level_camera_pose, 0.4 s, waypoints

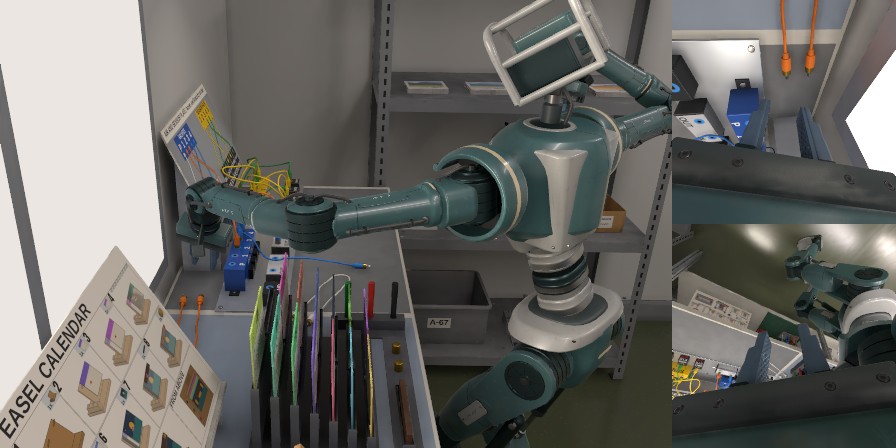R 549 457 1637, -22 96 -17, 69 3 -72, 32. L -283 690 1321, -14 91 39, -96 -22 17, 32. Base. Camera 807, 1 41 91, 100 -2 0
R637614659478596483569503428032 L429673580486591539404478517032 B500500500

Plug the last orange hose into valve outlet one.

L428678579494595531401498487032
